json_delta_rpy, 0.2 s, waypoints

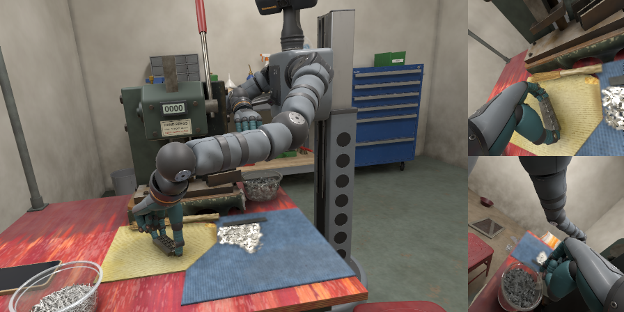R 225 189 138, 0 42 -91, 0 91 42, 0, tips 21 44 80, 18 45 124, 6 43 74, -10 40 66, -22 38 60. L 471 418 22, 1 0 -100, -52 85 0, 71, tips 15 -4 124, 24 -90 125, 6 -90 125, -10 -43 56, -22 -41 51. Camera 392 971 344, -12 -96 -27, -99 15 -7

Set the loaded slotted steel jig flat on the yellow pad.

{"right": {"position": {"x": 0.4, "y": -0.1, "z": 0.0}, "thumb": {"thumb_x": 0.0, "thumb_y": 0.5, "thumb_z": -0.2}, "index": {"index_x": -0.3, "index_y": 2.1, "index_z": 0.5}, "middle": {"middle_x": 0.0, "middle_y": 0.0, "middle_z": -0.1}, "ring": {"ring_x": 0.0, "ring_y": 0.0, "ring_z": -0.1}, "little": {"little_x": -0.5, "little_y": 0.2, "little_z": 0.8}}, "left": {"position": {"x": 0.9, "y": 0.7, "z": -2.7}, "rotation": {"roll": 0.1, "pitch": -0.2, "yaw": 0.0}, "grip": 0.59, "thumb": {"thumb_x": 1.1, "thumb_y": -19.6, "thumb_z": -1.1}, "index": {"index_x": -0.8, "index_y": 10.8, "index_z": 0.0}, "middle": {"middle_x": -0.1, "middle_y": 9.7, "middle_z": -1.0}, "ring": {"ring_x": -0.1, "ring_y": -0.2, "ring_z": -0.1}, "little": {"little_x": 0.6, "little_y": 0.8, "little_z": 0.5}}}
